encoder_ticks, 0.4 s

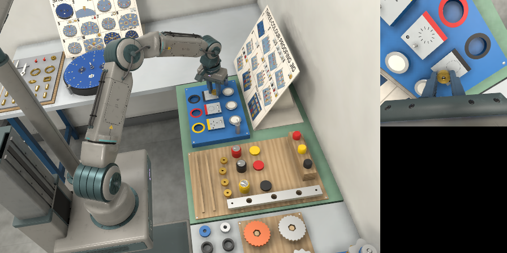R joints -69 51 -34 79 31 59 154, 460 457 43, 0 0 -100, -82 57 0, 24. Torso joints 462. Base. Camera 400 -576 1037, -4 66 -75, 99 -10 -14
1265,2631,1661,2949,2398,2720,3796,24,462,0,0,2048

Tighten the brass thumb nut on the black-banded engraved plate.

1262,2634,1657,2948,2402,2720,3817,39,462,0,0,2048
